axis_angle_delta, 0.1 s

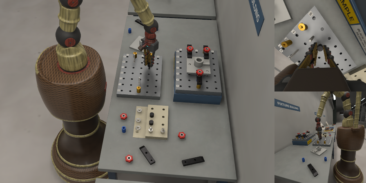R 454 171 78, -1 0 -100, 79 -61 0, 22. Base. Camera 494 -1280 1427, -5 67 -74, 100 8 0

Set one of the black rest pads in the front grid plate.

position: 0.0 0.0 -0.5; gripper: 1.3
base: 0.0 0.0 0.0
